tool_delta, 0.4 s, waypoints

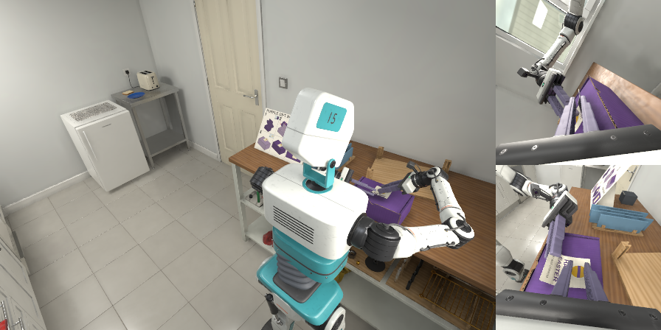R 588 912 1061, -53 66 53, 70 -1 71, 27. L 527 901 1033, 80 11 -59, -43 79 -44, 13. Base. Camera 1034, -5 56 83, 100 9 0

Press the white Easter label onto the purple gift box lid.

R495498503500498500501 L509508498500501500499 B500500500
